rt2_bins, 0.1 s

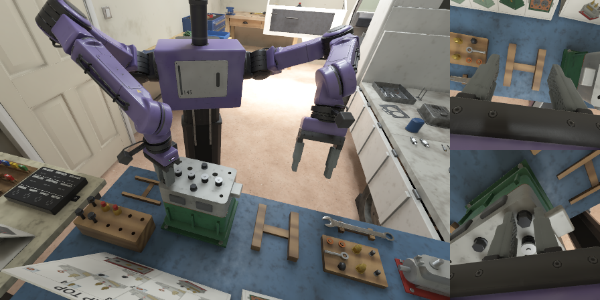R 494 -140 231, 0 0 -100, -74 -67 0, 26. L 608 234 339, 42 -19 -89, -41 -91 0, 68. Base. Camera 928 -45 701, -75 14 -65, 15 99 3

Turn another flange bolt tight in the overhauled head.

0 128 128 128 128 128 169 184 128 128 128 128 128 128 71 128 128 128
